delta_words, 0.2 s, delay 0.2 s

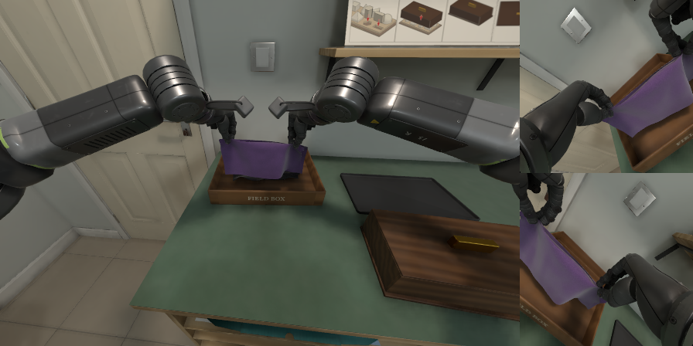R 98 209 444, 1 95 31, -19 -31 93, 0, tips 17 33 125, 26 47 125, 6 46 125, -10 43 56, -22 42 51. L -91 206 444, 0 95 33, -21 32 -92, 0, tips 17 -46 125, 24 -61 125, 9 -59 126, -10 -43 56, -22 -41 51. Base. Head 0 26. Camera 411, 0 59 81, 100 0 0

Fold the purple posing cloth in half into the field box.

R right 1 down 6 away 1 tipnear 1t502532486i493488494m499485491r500500500l500500500 L right 1 down 5 away 1 tipnear 1t502468484i497515494m496519490r500501500l501501500 B500500500
